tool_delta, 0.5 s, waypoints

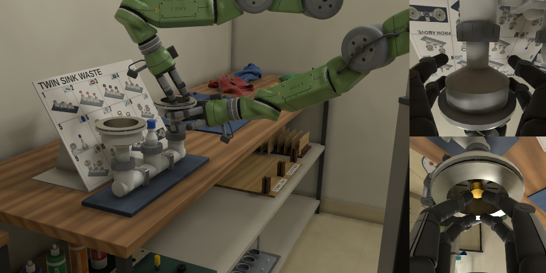R -68 296 1266, 45 89 12, -26 0 96, 11, tips 18 -13 147, 18 14 147, -18 10 147, -18 -10 147. L -72 347 1260, -94 21 28, -29 0 -96, 82, tips 18 49 147, 18 -49 147, -18 -52 146, -18 52 146. Base. Camera 492, 0 31 95, 100 0 0

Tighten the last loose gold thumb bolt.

R500499503500500501489t500506497i500490495m500489496r500510496 L500500500500500500501t500500500i500500499m500542493r500458493 B500500500
